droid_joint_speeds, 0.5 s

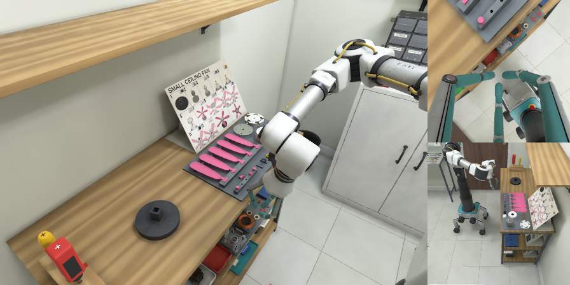R joints 86 37 -109 123 -122 77 72, 408 -90 861, 28 -5 -96, -90 -35 -24, 16, tips 0 -15 200, 12 7 200, -13 7 200. Torso joints 411. Base. Camera 160 409 1544, 52 -59 -61, -75 -66 0

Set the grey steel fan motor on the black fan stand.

[0.02, 0.62, 0.01, 0.21, 0.28, -0.05, 0.20, 0.82, 0.000, -0.006, 0.000, 0.003, 0.002, 0.000, -0.005, 0.002, 0.000, 0.000, 0.000, -0.001, 0.000]
